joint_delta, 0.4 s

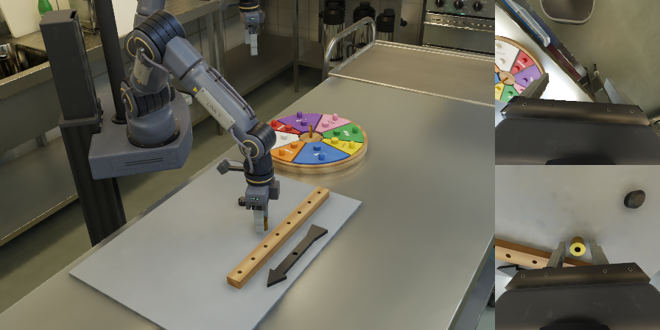R joints 67 29 17 92 -28 47 -15, 308 -582 876, 0 0 -100, 37 93 0, 46. L joints -28 19 -5 99 -18 70 30, 413 113 1078, 0 0 -100, 0 100 0, 110. Torso joints 538. Base. Camera 147 -1597 1666, 11 85 -52, 98 -17 -6

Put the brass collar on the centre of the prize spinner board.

R499499499501499499501460 B500500500
